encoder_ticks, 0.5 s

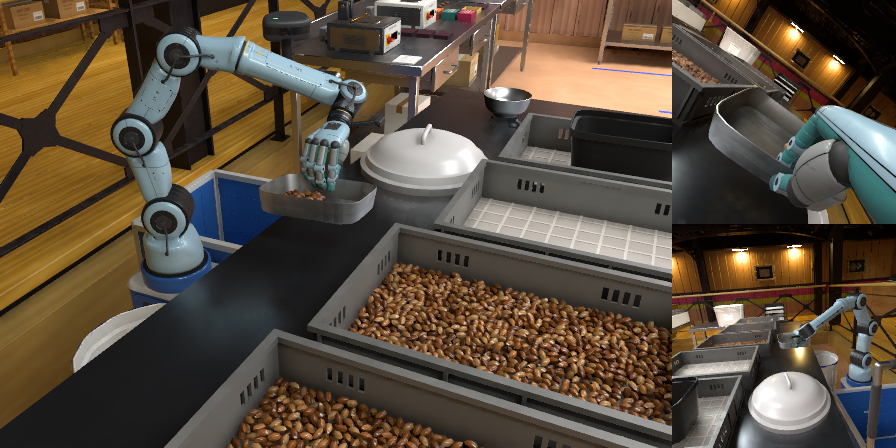R joints -116 -12 36 88 -58 97 120, 243 493 1010, 46 5 -89, 88 7 46, 0, tips 18 43 148, 25 59 149, 5 60 147, -15 60 144, -33 69 130. Camera 1512 1085 1657, -80 -36 -47, -41 91 -1
731,1914,2457,3055,1383,3154,3416,0,18,43,148,25,59,149,5,60,147,-15,60,144,-33,69,130

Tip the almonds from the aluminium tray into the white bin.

982,1911,2396,2985,1525,3184,3370,0,22,75,135,25,50,146,5,57,146,-14,57,142,-33,68,130
